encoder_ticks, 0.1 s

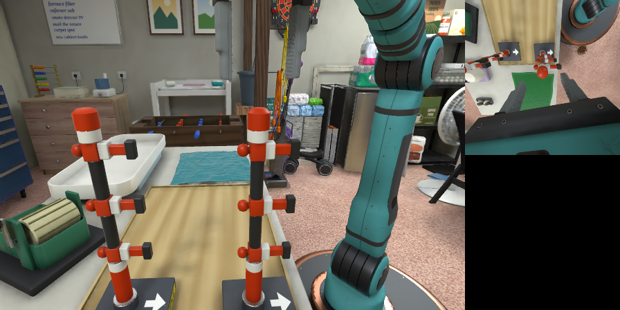R joints -29 -7 78 0 109 -64, 480 228 412, 0 -1 -100, -100 -4 0, 70. Camera 572 512 417, -19 -92 -35, -98 20 -1
1722,1968,2935,2044,3289,1322,70

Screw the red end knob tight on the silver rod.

1722,1984,2879,2043,3330,1322,70
